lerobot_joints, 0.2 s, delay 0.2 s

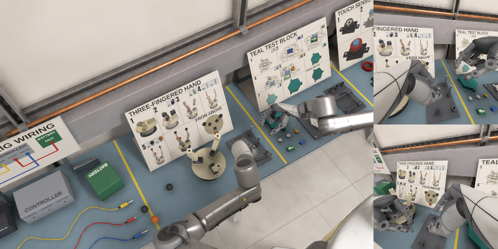R joints 22 63 -51 124 27 -35 89, 557 -180 196, 1 65 -76, 100 -1 0, 17, tips 15 27 134, 16 74 135, 7 47 80, -11 44 71. L joints 49 33 -85 113 2 -54 124, 534 -94 159, -2 -61 -79, -100 4 0, 0, tips 17 -42 134, 17 -61 135, 7 -48 68, -11 -45 61. Torso joints 874. Camera 131 446 1407, 44 -27 -85, -59 -81 -5
{"right_j1.pos": 21.6, "right_j2.pos": 62.9, "right_j3.pos": -50.7, "right_j4.pos": 124.0, "right_j5.pos": 27.4, "right_j6.pos": -34.7, "right_j7.pos": 88.8, "right_grip.pos": 17, "right_thumb_x.pos": 14.7, "right_thumb_y.pos": 27.1, "right_thumb_z.pos": 133.9, "right_index_x.pos": 16.4, "right_index_y.pos": 74.3, "right_index_z.pos": 135.4, "right_middle_x.pos": 6.8, "right_middle_y.pos": 47.2, "right_middle_z.pos": 80.1, "right_ring_x.pos": -10.6, "right_ring_y.pos": 43.6, "right_ring_z.pos": 71.0, "left_j1.pos": 49.2, "left_j2.pos": 33.4, "left_j3.pos": -85.5, "left_j4.pos": 112.7, "left_j5.pos": 1.7, "left_j6.pos": -53.9, "left_j7.pos": 123.6, "left_grip.pos": 0, "left_thumb_x.pos": 17.1, "left_thumb_y.pos": -41.9, "left_thumb_z.pos": 134.2, "left_index_x.pos": 17.3, "left_index_y.pos": -60.5, "left_index_z.pos": 135.2, "left_middle_x.pos": 7.2, "left_middle_y.pos": -48.4, "left_middle_z.pos": 68.2, "left_ring_x.pos": -10.8, "left_ring_y.pos": -45.2, "left_ring_z.pos": 60.9, "t1.pos": 874.1}

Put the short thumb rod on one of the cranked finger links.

{"right_j1.pos": 21.6, "right_j2.pos": 62.9, "right_j3.pos": -50.7, "right_j4.pos": 124.1, "right_j5.pos": 27.4, "right_j6.pos": -34.7, "right_j7.pos": 88.8, "right_grip.pos": 17, "right_thumb_x.pos": 14.6, "right_thumb_y.pos": 26.8, "right_thumb_z.pos": 133.9, "right_index_x.pos": 16.2, "right_index_y.pos": 74.6, "right_index_z.pos": 135.4, "right_middle_x.pos": 6.7, "right_middle_y.pos": 47.4, "right_middle_z.pos": 80.4, "right_ring_x.pos": -10.6, "right_ring_y.pos": 43.6, "right_ring_z.pos": 71.1, "left_j1.pos": 50.2, "left_j2.pos": 46.2, "left_j3.pos": -82.4, "left_j4.pos": 124.0, "left_j5.pos": 5.4, "left_j6.pos": -56.1, "left_j7.pos": 124.8, "left_grip.pos": 0, "left_thumb_x.pos": 17.9, "left_thumb_y.pos": -54.3, "left_thumb_z.pos": 129.7, "left_index_x.pos": 19.3, "left_index_y.pos": -48.5, "left_index_z.pos": 130.6, "left_middle_x.pos": 7.1, "left_middle_y.pos": -48.4, "left_middle_z.pos": 67.9, "left_ring_x.pos": -10.8, "left_ring_y.pos": -45.9, "left_ring_z.pos": 60.6, "t1.pos": 873.5}
